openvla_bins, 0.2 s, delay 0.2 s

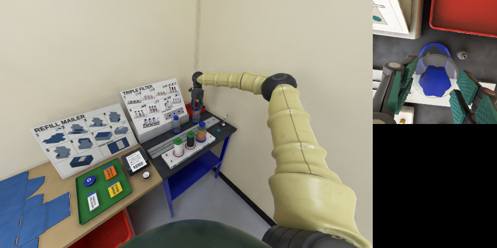R 82 -133 992, 0 78 63, 88 -30 37, 56. Base. Head -16 39. Camera 1465, 0 -78 -63

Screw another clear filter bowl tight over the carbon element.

128 128 128 128 128 128 58 128 128 128 128 128
